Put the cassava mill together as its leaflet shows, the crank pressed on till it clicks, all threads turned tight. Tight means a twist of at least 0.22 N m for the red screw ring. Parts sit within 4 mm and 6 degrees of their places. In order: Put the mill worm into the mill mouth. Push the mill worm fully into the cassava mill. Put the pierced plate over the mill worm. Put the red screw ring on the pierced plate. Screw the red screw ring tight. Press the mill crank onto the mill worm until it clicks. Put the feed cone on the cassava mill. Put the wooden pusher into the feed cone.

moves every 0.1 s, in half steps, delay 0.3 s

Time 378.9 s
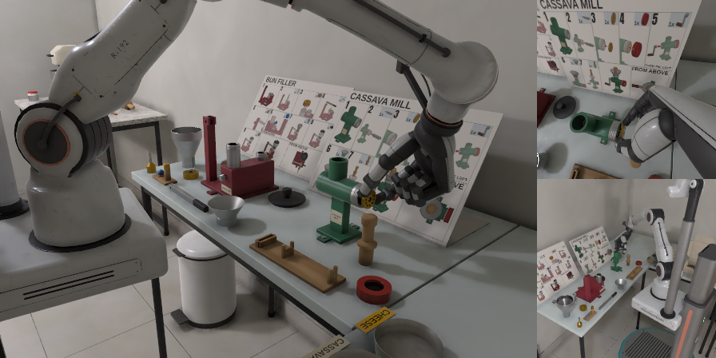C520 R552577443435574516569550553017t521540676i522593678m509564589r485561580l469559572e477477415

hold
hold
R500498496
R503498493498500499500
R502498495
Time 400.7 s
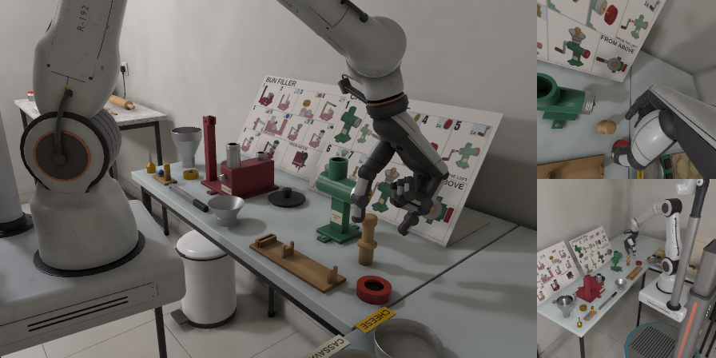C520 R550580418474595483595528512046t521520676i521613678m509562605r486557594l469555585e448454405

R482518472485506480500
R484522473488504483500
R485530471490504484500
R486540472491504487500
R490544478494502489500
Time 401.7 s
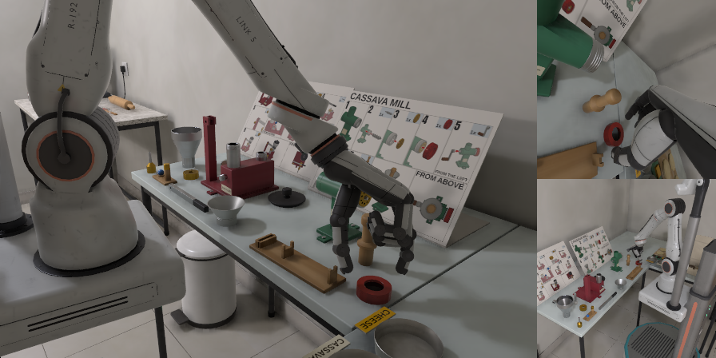C520 R545593404500594466600500500046t521520676i521613678m509562605r486557594l469555585e445454406

R499516497
R501530494
R499536493
R499528493
R498516495
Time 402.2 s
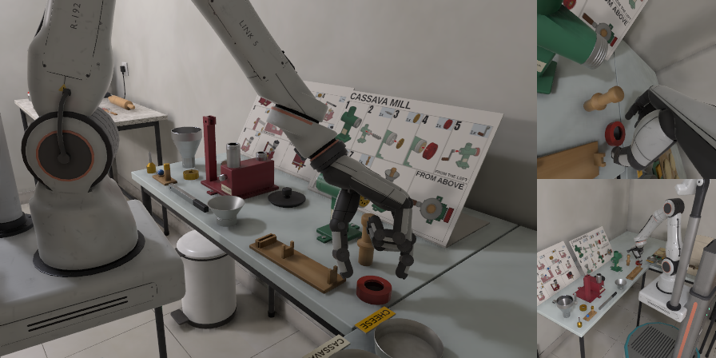C520 R545597404500594465600500500046t521520676i521613678m509562605r486557594l469555585e449454406

hold
hold
R497500503
Rt500505500i500497500
R497502503t500507500i500495500
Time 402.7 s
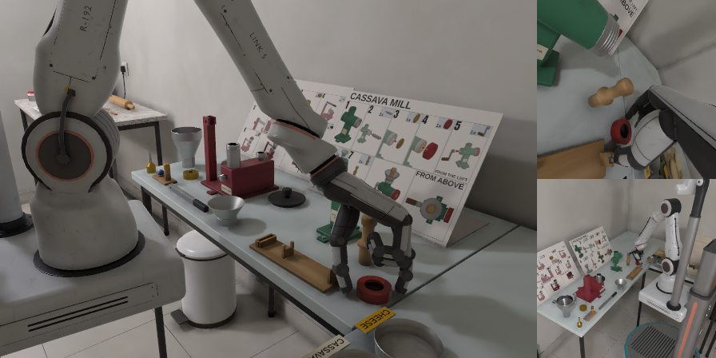C520 R545601403500594465600500500046t521520676i521613678m509562605r486557594l469555585e452455407

Ri500495500
Rt500504500i500495500
Rt500504500i500495500
Ri500495500
Rt500504500i500499500
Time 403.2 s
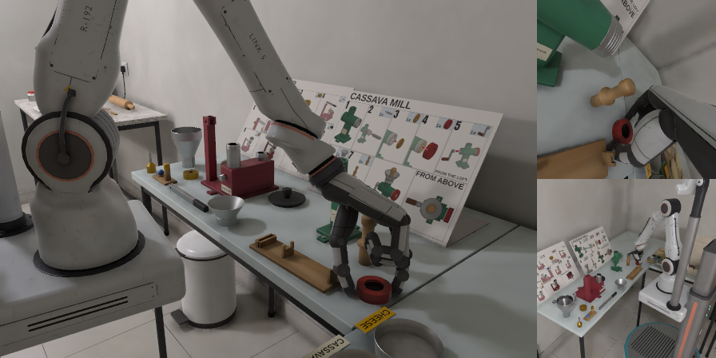C520 R544602403500594465600500500036t521527676i522608678m509562605r486557594l469555585e452456407

Rt500506499i500493499m500500499r500500499l501500499
Rt501513497i501485497m500500495r500500496l501501496
Rt501519496i502479495
Ri502480496m500500495r500500496l501501496
Rt501520496m500500496r500500496l501501497
Rm500500496r500501496l501501497
Ri503480496m500500496r500501496l500501497
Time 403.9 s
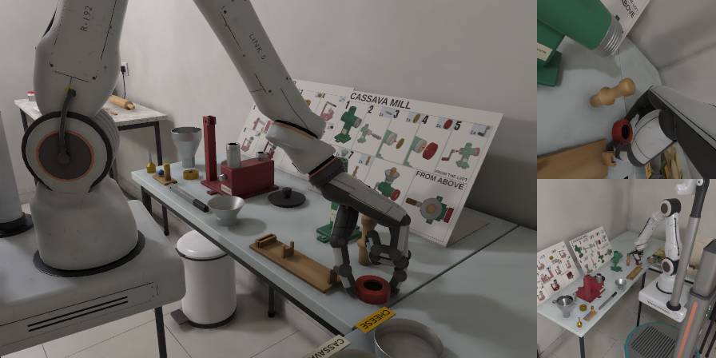C520 R544602403500594465600500500031t521530676i521603678m509562600r486557590l470556581e452456407

Rm500500496r500501496l500501497
R500494500m500500496r500501496l500501497
R504474500502502501500m500500496r500501496l500501497
R508454501
R512442508503504503500m500501498r500502498l500501498
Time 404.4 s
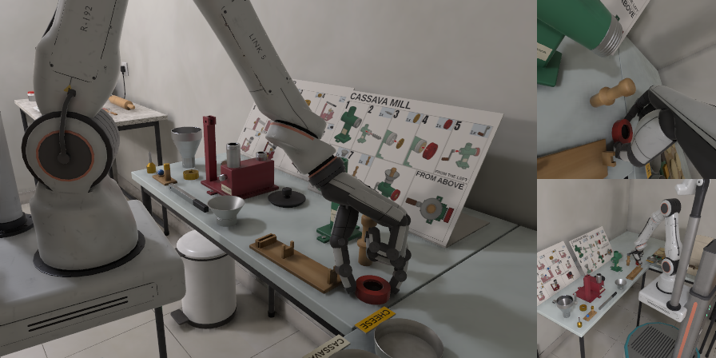C520 R544602403500594465600500500031t521530676i522603678m509562594r486558584l469558576e452455407

R517436512506508507500
R521438516508510510500
R522446519512508512500m500501499r499502499
R525452522515506516500
R524458524518506519500
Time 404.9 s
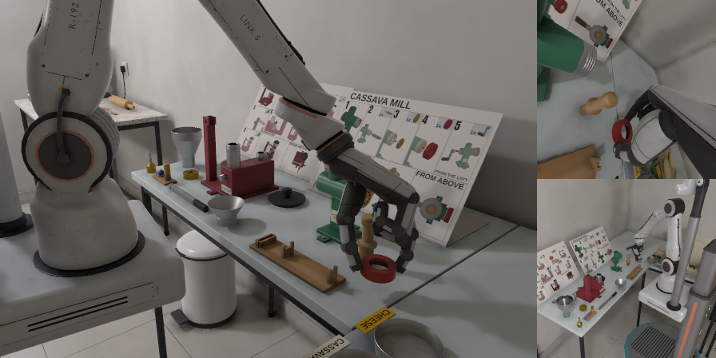C520 R547588405495595469600503495032t521530676i522603678m509563590r486560580l469560572e444453405

R523462526521506521500
R524464529528504521500
R525472531531500523500
R524480530532498521500
R523484528535496520500
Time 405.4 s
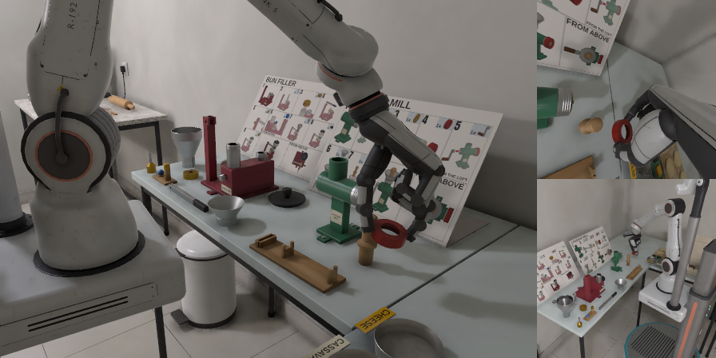C520 R553577413479596485598520491032t521530676i522603678m509564589r486561580l469560572e448454405

R518490523536496518500
R515494520536496516500
R512498517537494515500
R511500514537494515500
R510504511538494513500
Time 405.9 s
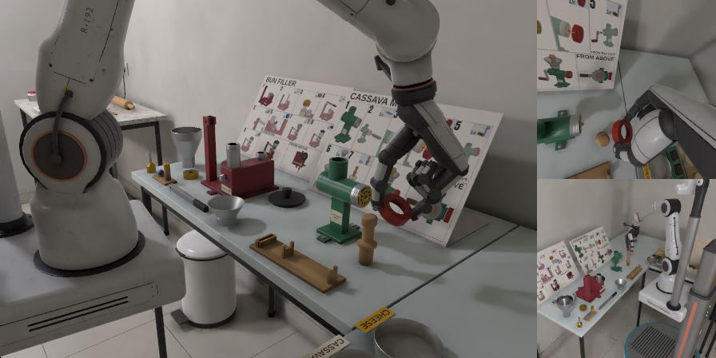C520 R558572422461591512592539503032t521530676i522603678m509564589r486561580l469560572e460458403

R507506510537494510500
R503508508537494510500
R503510508539494511500
R503512508540494509500
R499514508538494508500
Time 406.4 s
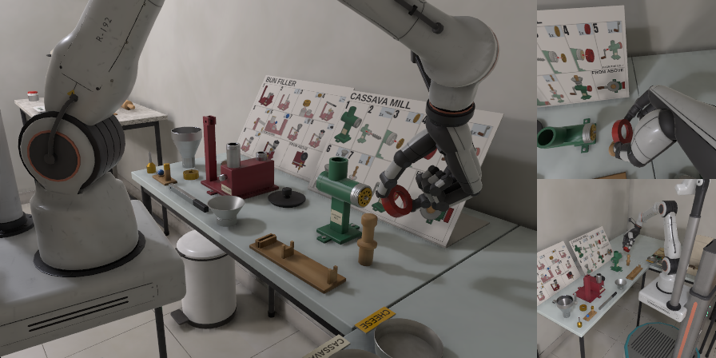C520 R560572428449578537586545524032t521530676i522603678m509564589r486561580l469560572e473465397

R496516509538494508500
R493516510538496508500
R491518511539496506500
R483522514537494506500
R470526524535494505500
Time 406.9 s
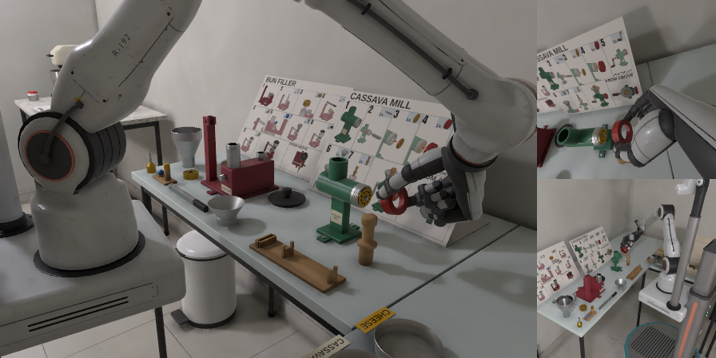C520 R561574431440556557580540545032t521530676i522603678m509564589r486561580l469560572e487476390

R463522529531496505500
R472512518518498504500t503520496
R489504506508500501500
hold
hold
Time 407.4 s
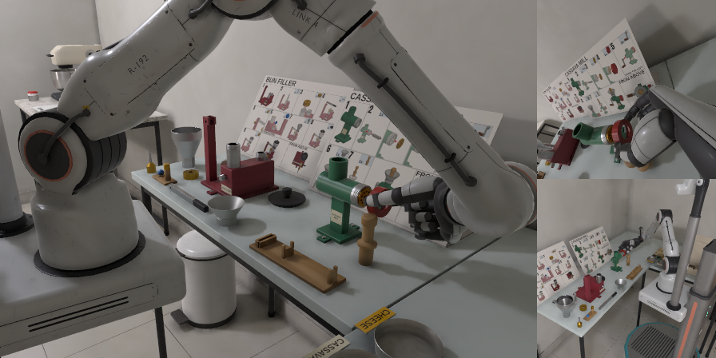C520 R554579438435534568576527559032t521530676i522603678m509564589r486561580l469560572e495485387

hold
R493496506
R488494512498500499500
R487494514498498499500
R488496512
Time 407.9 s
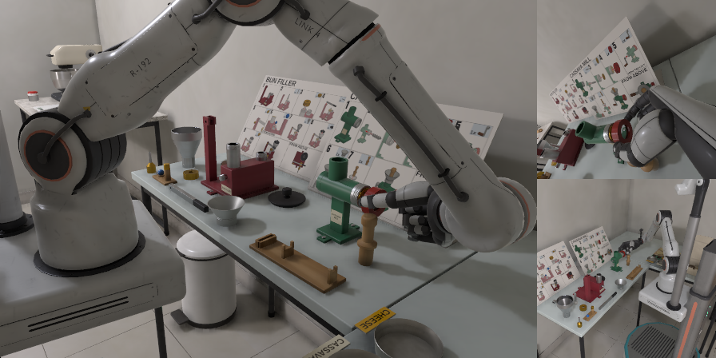C520 R554579438435533569576526560032t522530676i522603678m509564589r486561580l469560572e495485387

R491498509
R493498506
R494498504
hold
R497498503
